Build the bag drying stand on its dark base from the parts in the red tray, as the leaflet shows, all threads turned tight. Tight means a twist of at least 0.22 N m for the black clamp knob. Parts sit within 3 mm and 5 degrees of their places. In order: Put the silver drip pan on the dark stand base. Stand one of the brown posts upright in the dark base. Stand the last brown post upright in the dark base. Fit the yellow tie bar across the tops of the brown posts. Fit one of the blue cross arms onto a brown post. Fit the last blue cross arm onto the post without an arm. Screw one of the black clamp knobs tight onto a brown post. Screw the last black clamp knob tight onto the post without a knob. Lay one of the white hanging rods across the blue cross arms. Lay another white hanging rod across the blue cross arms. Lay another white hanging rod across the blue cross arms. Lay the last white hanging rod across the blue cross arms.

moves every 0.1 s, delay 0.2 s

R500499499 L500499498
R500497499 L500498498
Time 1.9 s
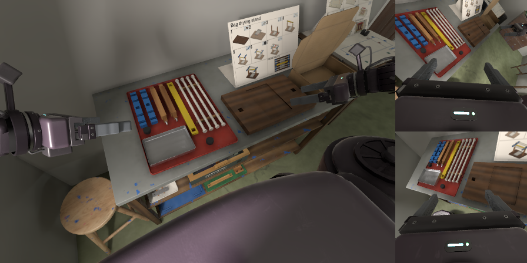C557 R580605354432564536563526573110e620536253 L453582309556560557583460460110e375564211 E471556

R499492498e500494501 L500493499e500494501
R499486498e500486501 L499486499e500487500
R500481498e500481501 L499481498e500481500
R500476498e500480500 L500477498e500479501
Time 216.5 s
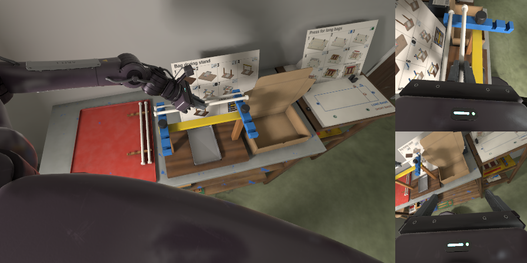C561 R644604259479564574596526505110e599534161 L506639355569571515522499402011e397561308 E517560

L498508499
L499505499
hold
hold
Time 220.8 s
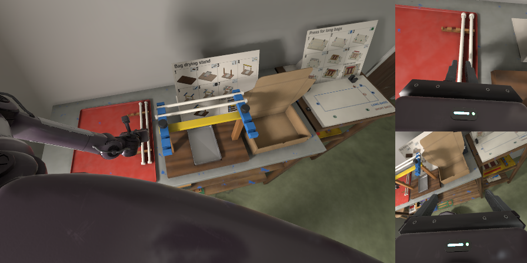C561 R644604260479564574596526505110e599534161 L429691359487571569598500519018e394575299 E517560

L497514509
L497512507
L498510507
L498509506
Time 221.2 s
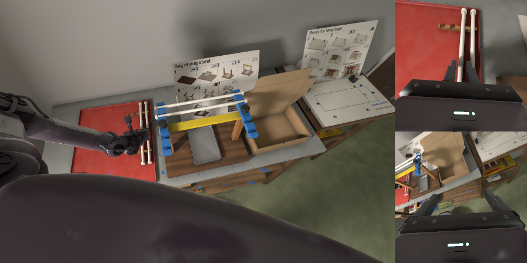C561 R644604260479564574596526505110e599534161 L428697363487571569598500519022e398580301 E517560

L499506503
hold
hold
L500499499500500500478
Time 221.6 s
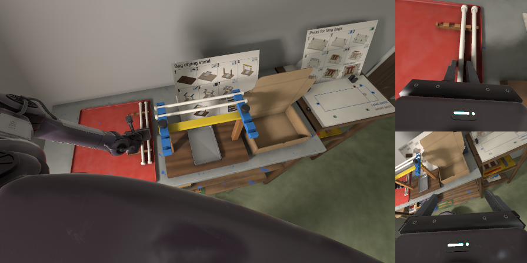C561 R644604260479564574596526505110e599534161 L428700365487571569598500519022e400582302 E517560

hold
hold
hold
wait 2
L499498499
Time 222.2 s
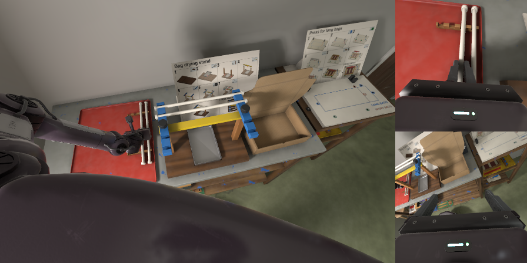C561 R644604260479564574596526505110e599534161 L428700365487571569598500519011e400582302 E517560

L499492499
L499485500
L499478500
L499475499
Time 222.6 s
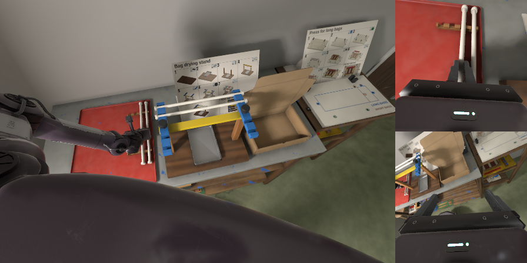C561 R644604260479564574596526505110e599534161 L428697364487571569598500519011e398579301 E517560

L499480499
L500486499
L500492500
hold
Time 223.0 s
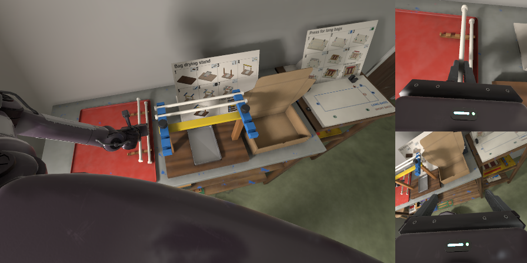C561 R644604260479564574596526505110e599534161 L428688365487571569598500519011e393574299 E517560

hold
hold
L501489498499504501500
L504476497497510501500
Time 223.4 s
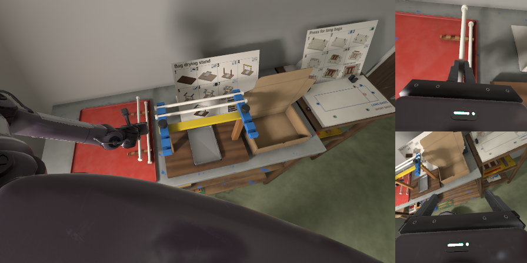C561 R644604260479564574596526505110e599534161 L428687365487571569598500519011e393574299 E517560

L507464497495516501500
L509454496493520501500
L513447494493525501500
L516445492494528501500
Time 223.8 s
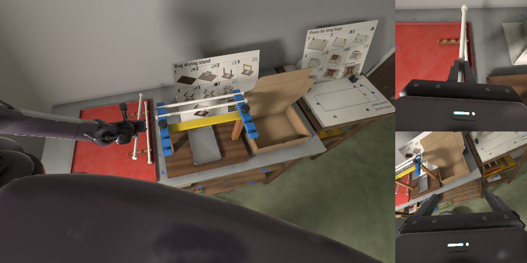C561 R644604259479564574596526505110e599534161 L431675364498575566600502501011e384562291 E517560

L520444491495528500500
L523444490496528499500
L526446488497528499500
L530448487498528498500
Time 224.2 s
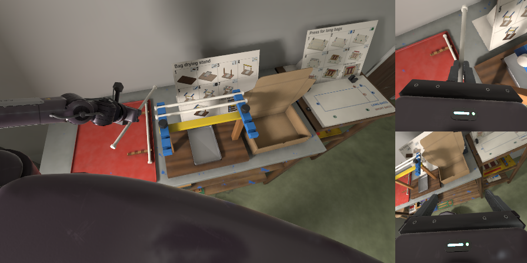C561 R644604260479564574596526505110e599534161 L440647360526580553589501455011e376552277 E517560

L535451485500528497500
L539455482501528496500
L544460480502528495500
L549466479503528494500
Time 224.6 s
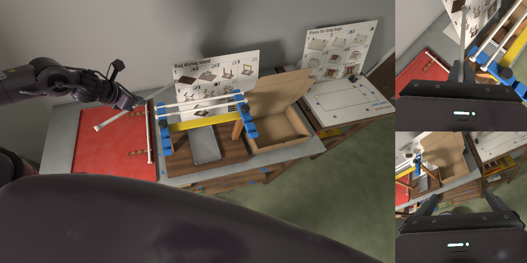C561 R644604260479564574596526505110e599535161 L453628355546580539567499425011e375550273 E517560

L553475477504526493500
L555484476505522494500
L555495477503514496500
Re500500500 L553506478501506497500e516504534
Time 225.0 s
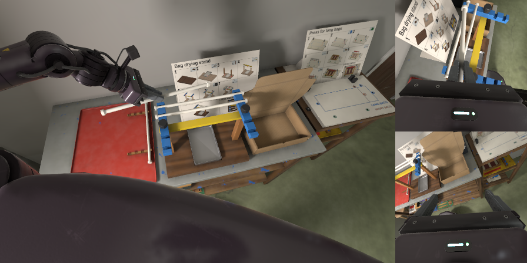C561 R644604260479564574596526505110e599534161 L479614344566572519528500404011e378551281 E517560

L550517479
L545525481
L536533484500500500500
L526534489
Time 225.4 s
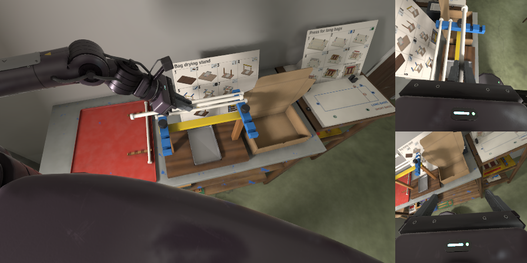C561 R644604260479564574596526505110e599534161 L499620336569571515522500402011e386554296 E517560

L515528493
L507520496
L501510498
hold
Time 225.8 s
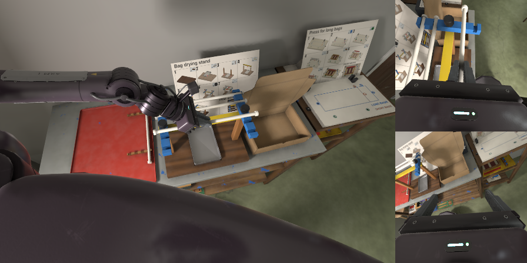C561 R644604259479564574596526505110e598534161 L510633331569571515522500402011e393560304 E517560

L498500499
hold
L499501500
L499506500
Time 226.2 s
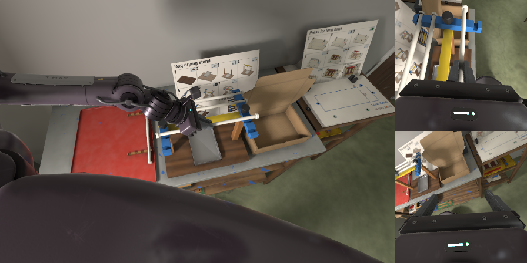C561 R644604259479564574596526505110e599534161 L511635331569571516522500402011e393560304 E517560

L499511500
L498512500
L498510499
L499510499
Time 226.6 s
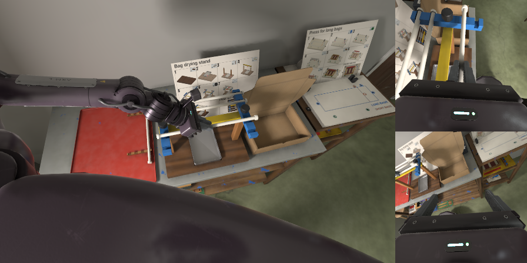C561 R644604260479564574596526505110e599534161 L511638332569571516522500402011e394562305 E517560

L499508499e504500504
L498505499
hold
hold
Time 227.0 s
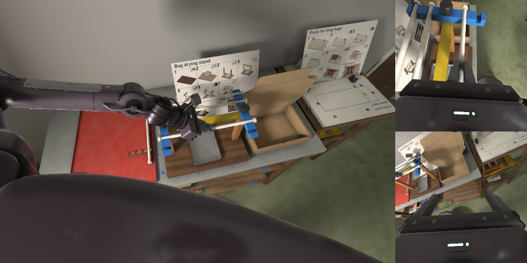C561 R644604260479564574596526505110e599534161 L511642331569571516522500402011e395562306 E517560

L498501500
L499500500
hold
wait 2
L499499499
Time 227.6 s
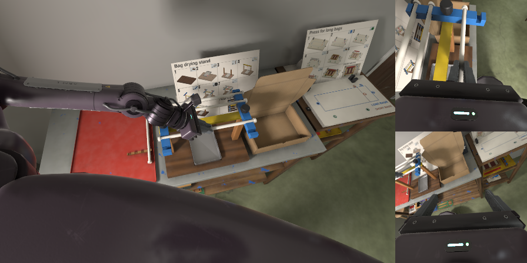C561 R644604260479564574596526505110e599534161 L511642331569571516522500402011e395562306 E517560

hold
hold
hold
L498499499500500500517
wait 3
L499500500
hold
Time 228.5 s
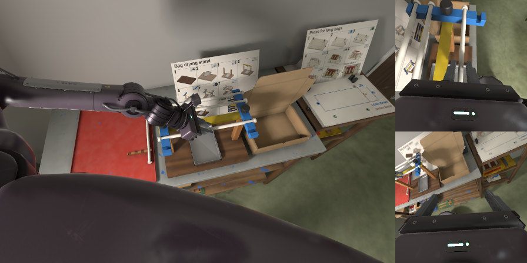C561 R644604260479564574596526505110e599534161 L511642332569571516522500402028e395562306 E517560

hold
L495494498
L489485497
L480475498
L471468499500500500497
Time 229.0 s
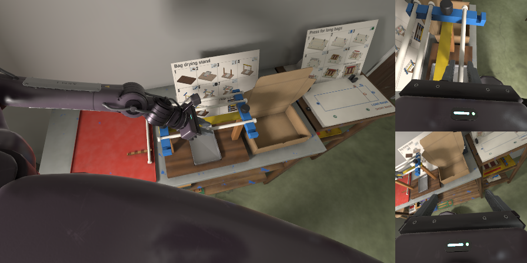C561 R644604259479564574596526505110e598534161 L509639331569571516522500402028e393561304 E517560

L460467499
L450471499
L444480497499499500495
L441492494499498501496
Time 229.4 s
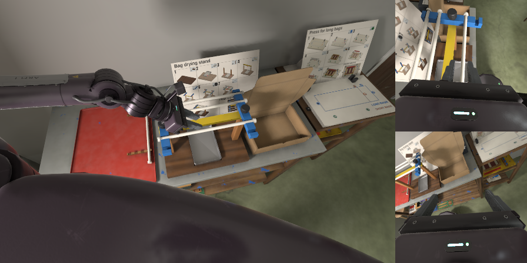C561 R644604259479564574596526505110e598534161 L495627331569571516522500402025e380553287 E517560

L440506494498490503500
L441520497495479506500e489493452
L447531503495472507500e496495468
L454539513496469507500e498498488
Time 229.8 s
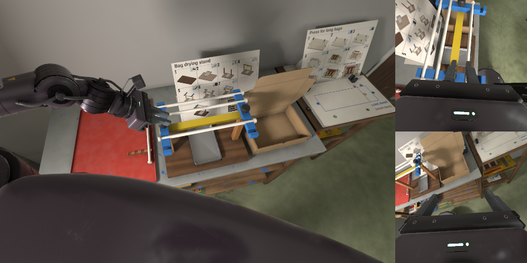C561 R644604260479564574596526505110e599534161 L469625329564574522534499406021e373549263 E517560

L461546521497467506500
L470548527498467504497
L476550530500467503500
L480551531502466502500
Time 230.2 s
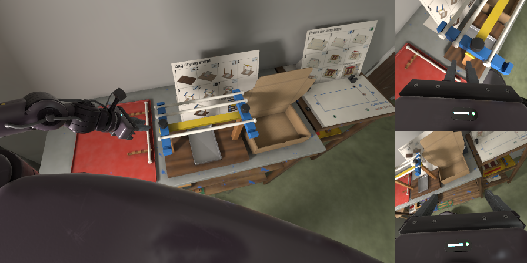C561 R644604260479564574596526505110e599534162 L450644336541581543574498433021e373550266 E517560

L484550530504466501500
L487550527506467500500
L489548522508469500500
L490545518509473499500
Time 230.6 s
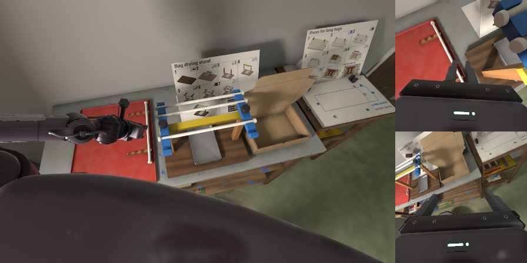C561 R644604260479564574596526505110e599534161 L442666350512579559597502478018e382559289 E517560

L493536513508479498500e531532528
L496525508506486498500
L498514504503492499500
hold
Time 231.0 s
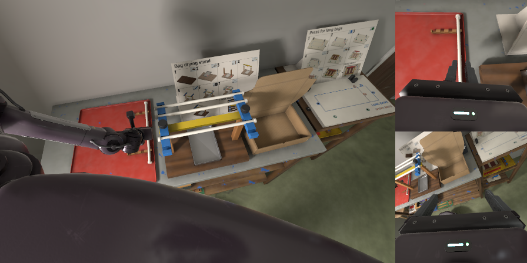C561 R644604259479564574596526505110e599534161 L437684357490572569599500515018e394573301 E517560

hold
L501500499500500500500
hold
hold
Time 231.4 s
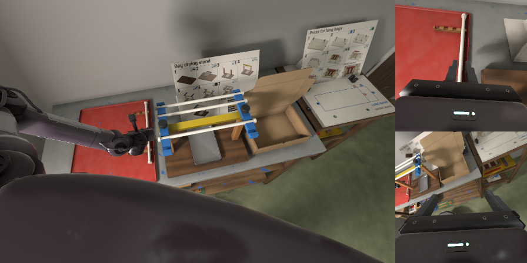C561 R644604260479564574596526505110e599534161 L437687358486571569598500520018e396574302 E517560

hold
L498507505
L496514510
L496516511
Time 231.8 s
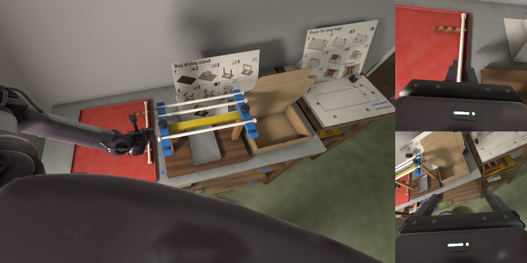C561 R644604260479564574596526505110e599534161 L437687358486571569598500520018e396575302 E517560

L496516510
L497515508500500501500
L498512508
L498510507
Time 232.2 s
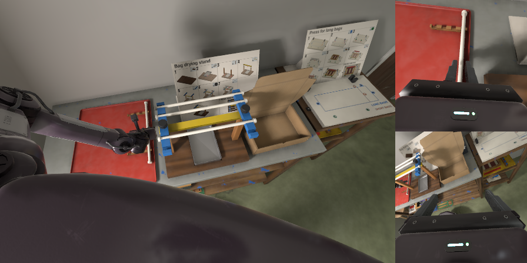C561 R644604260479564574596526505110e599534161 L436696363486571569598500520018e401580304 E517560

L497509505
L498505503
hold
L500500499
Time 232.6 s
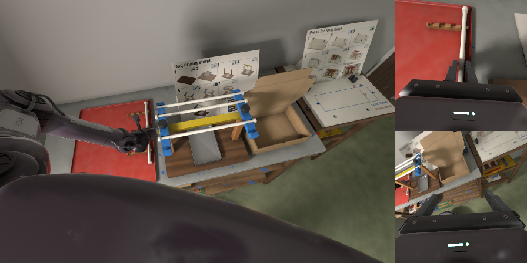C561 R644604260479564574596526505110e599534161 L435699366486571569598501520018e404583305 E517560

L500500499500500500482
hold
hold
hold
hold
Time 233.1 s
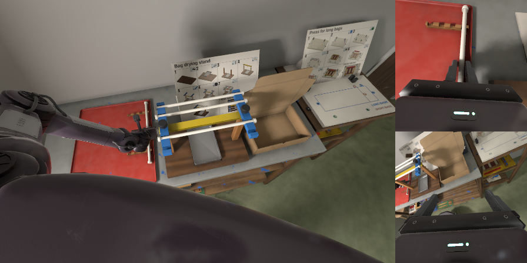C561 R644604260479564574596526505110e599534161 L435700366486571569598501520018e404583305 E517560

hold
L499498499
L499492499
L499485499
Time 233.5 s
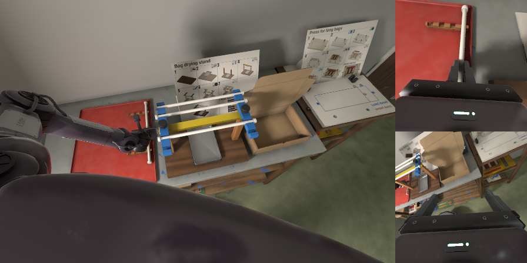C561 R644604260479564574596526505110e599534161 L435699366486571569598501520011e404583305 E517560

L499478500
L499475500
L499479500
L499485500
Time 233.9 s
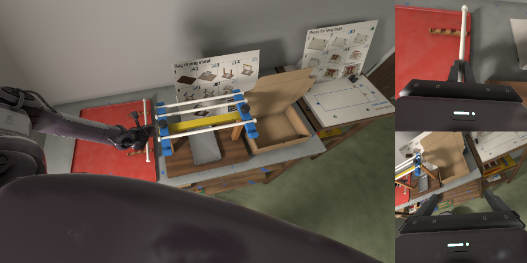C561 R644604260479564574596526505110e599534161 L435690366486571569598501520011e399577303 E517560

hold
L500498499
hold
hold
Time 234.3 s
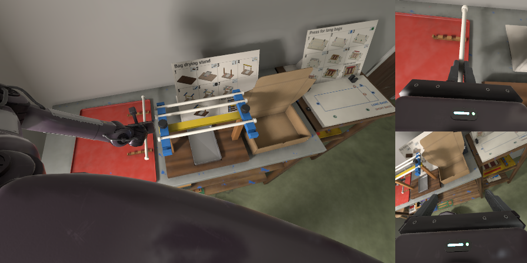C561 R644604260479564574596526505110e599534161 L435687366486571569598501520011e397575303 E517560

L501488498499503500500
L503474497498507500500
L505460496497510500500e479471488
L508450495496513501500
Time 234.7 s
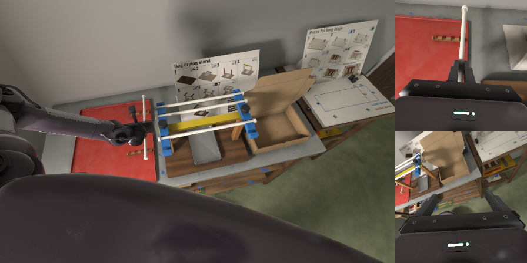C561 R644604259479564574596526505110e599534161 L436682365489572569599501514011e393571300 E517560

L512444493495516501500
L514441492494518501500
L516440491495518500500
L519441489496517500500
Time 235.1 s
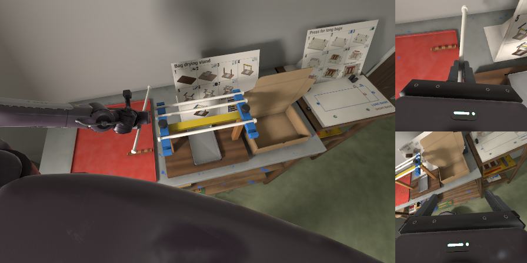C561 R644604260479564574596526505110e599534161 L441657363504577564600503491011e382557289 E517560

L522443487496517500500
L524443485497518500500
L528445483498518500500
L531448482498517500500
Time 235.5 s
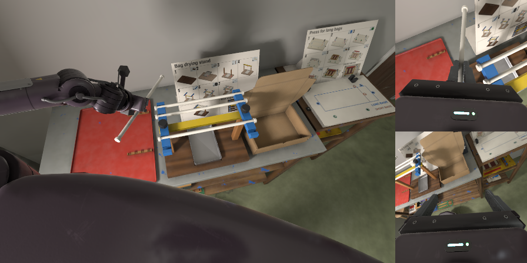C561 R644604260479564574596526505110e599534161 L453629356522580555592501461011e377552278 E517560

L535451480498517499500
L539455477498518498500
L544461474499518498500
L548468471500518498500
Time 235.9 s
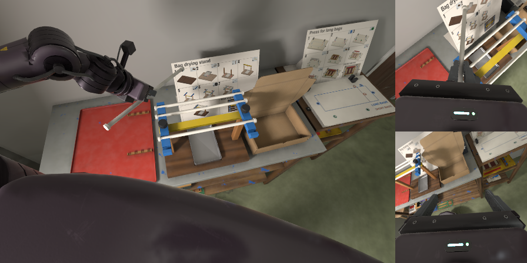C561 R644604260479564574596526505110e599534161 L467610349535581547580499441011e377550280 E517560

Re500499500 L552480469501518498500e515492530
L554493468501518497500
L551510469501517496500
L547526470502517496500
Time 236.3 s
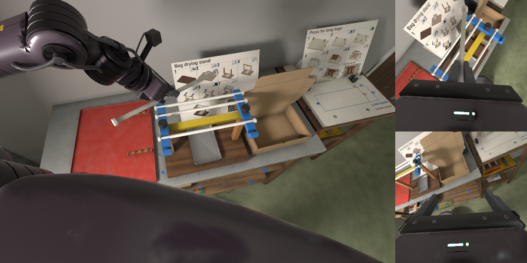C561 R644604260479564574596526505110e599534161 L490601335549580536561498421011e384547293 E517560

L539539475503517495500
L530547480503517495500
L519549486503516495500
L512546490503514495500e505518504
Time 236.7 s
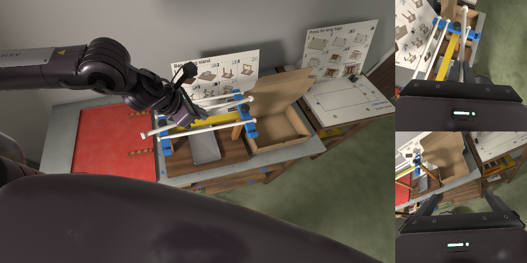C561 R644604260479564574596526505110e598534161 L509620323563575522535498406011e391553303 E517560

L507536493502510496500e506513504
L503525496502506497500
L500513499
hold
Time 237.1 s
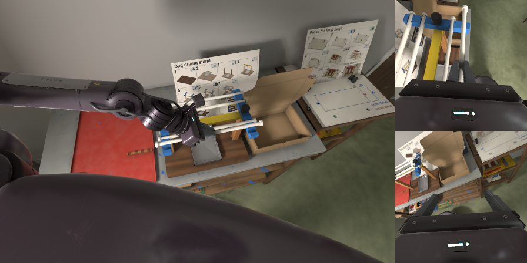C561 R644604259479564574596526505110e599534161 L513633321569571515522500402011e393560304 E517560

hold
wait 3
L498499500
hold
hold
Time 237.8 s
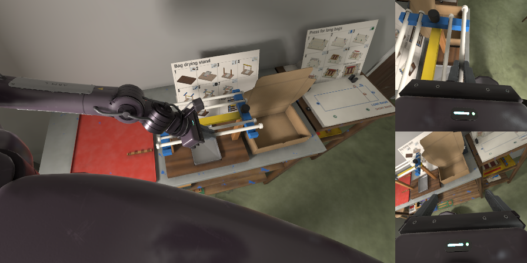C561 R644604260479564574596526505110e599534161 L513634321569571515522500402011e393560304 E517560

hold
L500506499
L500512499
L500513499
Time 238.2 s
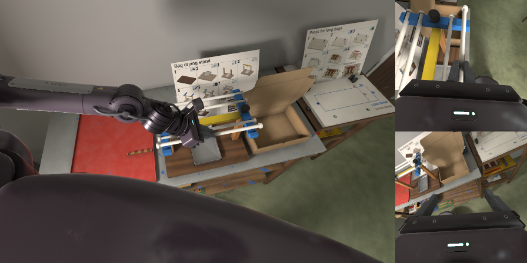C561 R644604260479564574596526505110e599534161 L513635321569571515522500402011e393561305 E517560

L499511499
L498510498
L498509499
L499505499
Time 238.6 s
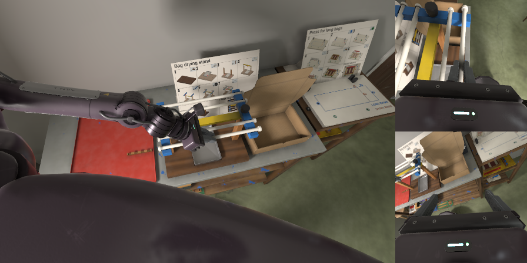C561 R644604260479564574596526505110e598534161 L513641321569571516522500402011e394563305 E517560

hold
hold
hold
L498500500500500500517
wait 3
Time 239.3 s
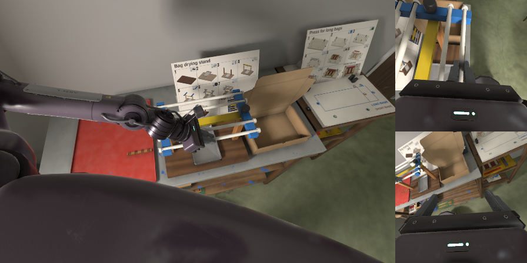C561 R644604260479564574596526505110e599534161 L513642321569571515522500402011e395563305 E517560

L499500499
hold
L497494498
L493486498
